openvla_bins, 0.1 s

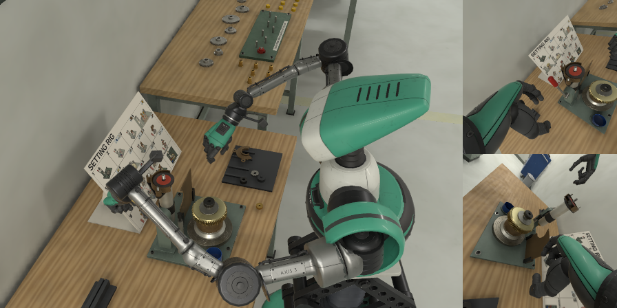R -50 16 1683, -21 70 68, -57 48 -67, 25, tips 16 18 108, 17 72 107, 6 44 73, -10 41 66, -21 39 59. L -240 144 1295, 29 66 70, 71 35 -62, 45, tips 15 -17 124, 23 -77 125, 6 -77 125, -10 -40 66, -21 -39 60. Base. Camera 1321, 1 -74 -67

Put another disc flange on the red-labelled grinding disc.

142 130 145 128 125 119 67 128 128 128 128 128 128 128 128 128 128 128 128 128 128 128 128 128 128 128 128 128 121 128 128 128 128 128 128 128 128 128 128 128 128 128 128 128 128 128 128
